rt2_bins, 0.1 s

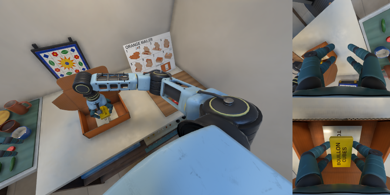R 485 -47 82, -1 -1 -100, 16 99 -1, 46, tips 19 -31 130, 19 32 131, -19 32 131, -19 -31 131. L 470 263 201, 0 -26 -97, 64 74 -20, 30, tips 19 23 131, 19 -23 131, -19 -23 131, -19 23 131. Base. Head -40 52. Camera 112 -45 579, 47 -40 -79, -64 -77 0

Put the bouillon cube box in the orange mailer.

0 128 128 122 128 128 128 184 128 128 128 128 128 128 128 128 128 128 128 128 128 128 128 128 128 128 188 128 128 128 128 128 128 128 128 128 128 128 128 128 128 128 128 128
